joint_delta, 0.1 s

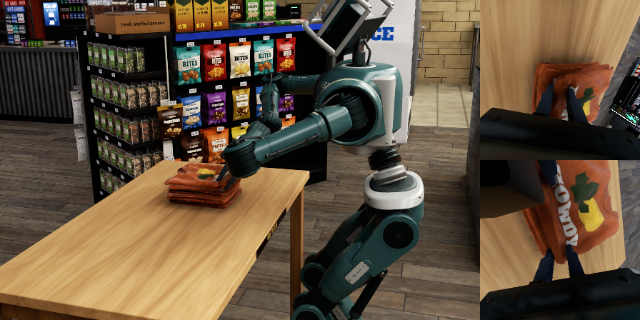R joints 86 25 -107 123 43 -85 26, 423 -56 83, 56 -1 -83, 81 -17 56, 23. L joints 70 32 -90 123 -145 85 172, 440 57 84, 57 -9 -82, 81 -15 57, 25. Torso joints 329. Base. Camera 0 1754 688, 21 -93 -29, -98 -21 -2

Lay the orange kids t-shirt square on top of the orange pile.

R500500500500500500500509 L500500500500500500500507 B500500500
